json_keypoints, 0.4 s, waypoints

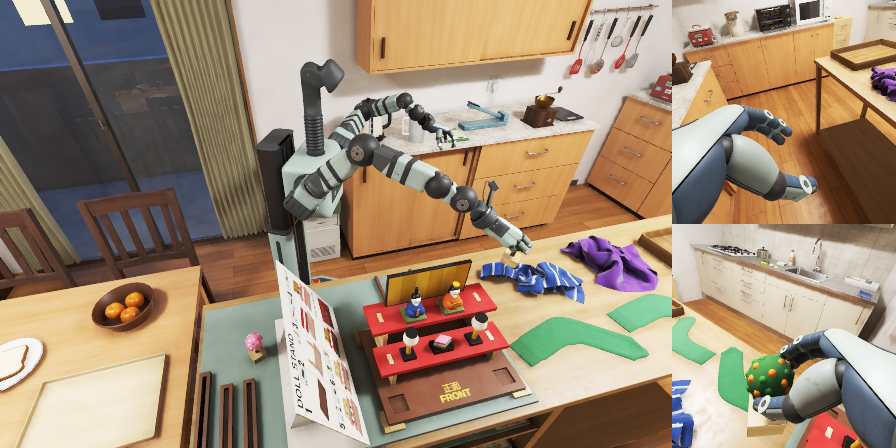R 718 -284 320, 51 39 -76, 67 -74 7, 38, tips 13 12 105, 20 64 105, 5 61 105, -8 36 47. L 521 400 262, 39 -51 -77, -79 -61 0, 50, tips 13 -8 105, 20 -71 106, 6 -71 106, -8 -34 55. Base. Camera 461 -1073 942, -24 75 -62, 96 28 -3
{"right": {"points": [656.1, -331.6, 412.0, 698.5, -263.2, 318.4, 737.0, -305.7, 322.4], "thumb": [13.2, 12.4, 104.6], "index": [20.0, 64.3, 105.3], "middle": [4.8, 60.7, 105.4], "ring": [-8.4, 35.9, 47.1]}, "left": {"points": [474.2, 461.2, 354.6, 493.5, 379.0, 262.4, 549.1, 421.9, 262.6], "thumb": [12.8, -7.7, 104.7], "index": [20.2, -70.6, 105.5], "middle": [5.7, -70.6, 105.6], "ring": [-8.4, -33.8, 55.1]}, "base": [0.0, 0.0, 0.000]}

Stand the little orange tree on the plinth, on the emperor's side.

{"right": {"points": [657.3, -331.7, 411.2, 704.8, -269.0, 318.2, 733.0, -300.2, 321.1], "thumb": [13.9, 26.9, 102.5], "index": [19.1, 57.3, 104.2], "middle": [4.8, 51.9, 102.6], "ring": [-8.4, 36.0, 47.0]}, "left": {"points": [475.5, 461.1, 354.0, 494.5, 378.8, 261.7, 550.5, 421.9, 261.9], "thumb": [13.0, -8.0, 104.7], "index": [20.1, -70.7, 105.5], "middle": [5.6, -70.8, 105.7], "ring": [-8.4, -33.7, 55.1]}, "base": [15.5, 15.9, -0.129]}
